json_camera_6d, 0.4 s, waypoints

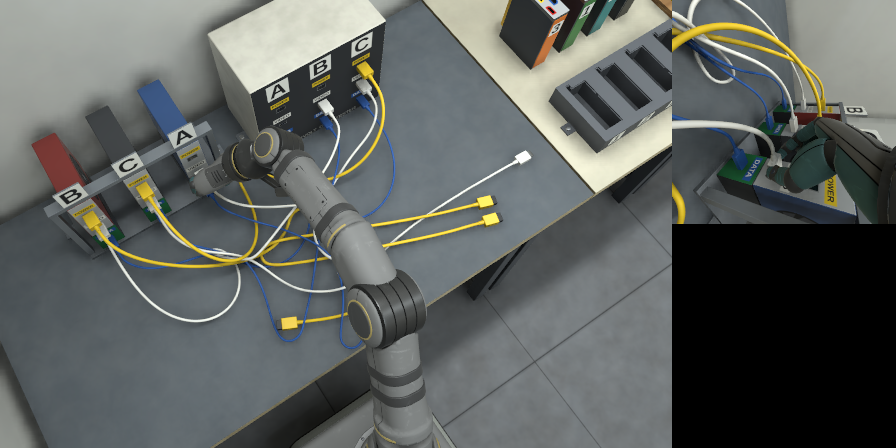R -237 -83 1142, -34 -16 93, -84 49 -22, 6, tips 14 27 104, 14 53 105, 5 38 53. Base. Camera 1127, 0 -38 -92
{"arm": {"position": [-0.237, -0.083, 1.142], "rotation": [0.419, 0.857, 0.300, -0.843, 0.490, -0.224], "gripper": 0.006, "thumb": [0.014, 0.027, 0.104], "index": [0.014, 0.053, 0.105], "middle": [0.005, 0.038, 0.053]}, "base": [0.000, 0.000, 0.000]}

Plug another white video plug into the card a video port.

{"arm": {"position": [-0.239, -0.087, 1.150], "rotation": [0.412, 0.859, 0.304, -0.848, 0.483, -0.218], "gripper": 0.000, "thumb": [0.016, 0.059, 0.086], "index": [0.019, 0.020, 0.087], "middle": [0.005, 0.038, 0.053]}, "base": [0.000, 0.000, 0.000]}
